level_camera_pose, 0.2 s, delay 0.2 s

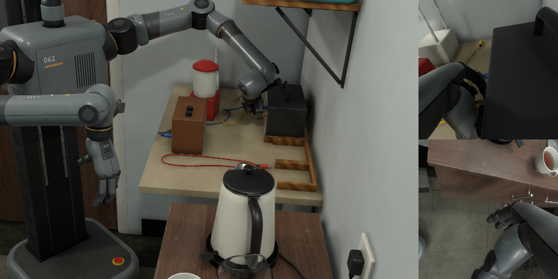R -256 692 1039, -51 82 26, 60 56 -57, 96, tips 17 -13 122, 29 106 124, 6 107 124, -18 107 121. L 219 758 1593, 39 91 11, 32 -2 -95, 0, tips 10 -39 105, 25 -56 109, 6 -45 64, -14 -43 56. Base. Camera 798, 2 48 88, 100 -5 0
R436673510449582526560556443096t500500500i500500500m500500500r500500500 L555690648539591511532498405000t500500500i500500500m500500500r500500500 B500500500

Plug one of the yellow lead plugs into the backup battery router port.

R437673510449582527560556443096 L555689648540591511531498405006t505511502i501491500m500501508r500501508 B500500499
